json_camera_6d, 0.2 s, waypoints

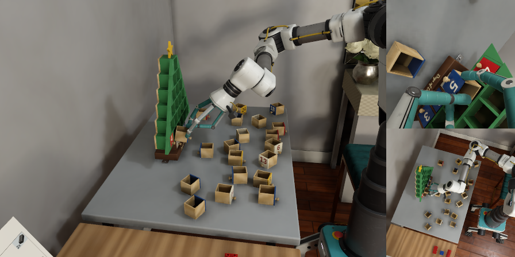R -6 17 1161, -62 68 40, -78 -56 -27, 44, tips 0 30 179, 25 12 201, -25 13 201. Camera 653, -5 -88 -47
{"arm": {"position": [-0.006, 0.017, 1.161], "rotation": [-0.043, 0.477, -0.878, -0.785, -0.560, -0.265], "gripper": 0.044, "thumb": [0.000, 0.030, 0.179], "index": [0.025, 0.012, 0.201], "middle": [-0.025, 0.013, 0.201]}}

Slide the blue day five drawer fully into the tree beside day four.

{"arm": {"position": [-0.017, 0.013, 1.157], "rotation": [-0.109, 0.468, -0.877, -0.824, -0.536, -0.183], "gripper": 0.029, "thumb": [0.000, 0.029, 0.180], "index": [0.016, 0.011, 0.199], "middle": [-0.016, 0.011, 0.200]}}
